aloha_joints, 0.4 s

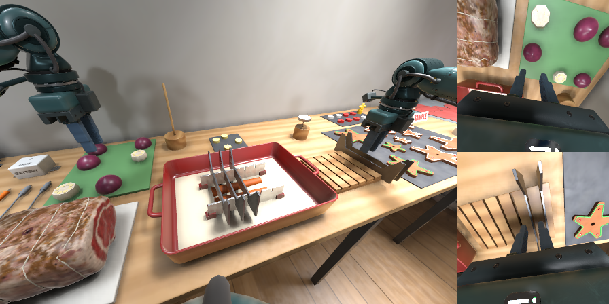R joints 122 61 -117 72 -76 96 -7, 494 -465 81, 1 1 -100, 26 -97 -1, 22. L joints 125 55 -103 93 -69 105 -37, 448 301 152, 0 0 -100, 97 24 0, 29. Torso joints 253. Base. Head -3 34. Camera 118 -5 339, 82 -5 -56, -5 -100 0
[2.178, 0.951, -1.790, 1.630, -1.201, 1.829, -0.638, 0.26, 2.134, 1.063, -2.035, 1.256, -1.320, 1.681, -0.114, 0.20, 0.253, 0.000, 0.000, 0.000, -0.055, 0.600]

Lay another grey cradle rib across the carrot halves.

[2.178, 0.951, -1.790, 1.630, -1.201, 1.829, -0.638, 0.26, 2.122, 1.069, -2.039, 1.277, -1.332, 1.662, -0.101, 0.20, 0.253, 0.000, 0.000, 0.000, -0.054, 0.600]
